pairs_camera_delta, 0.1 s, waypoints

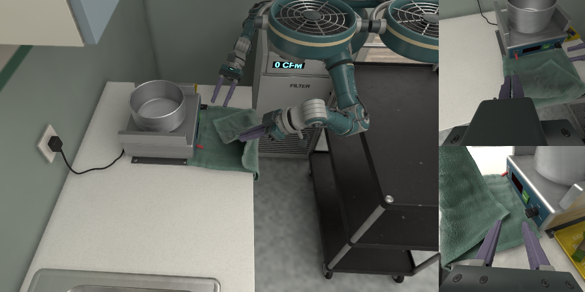R 0 -168 1189, -38 93 -1, -89 -36 28, 40. L 73 -28 931, -70 24 67, 25 -79 56, 3. Camera 1796, 0 -62 -79

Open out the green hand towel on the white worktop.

R: position x=-6 y=+45 z=-25 rotation rx=+0.0 ry=-0.3 rz=-0.4 grip=-4 | L: position x=+0 y=+0 z=+0 grip=+3
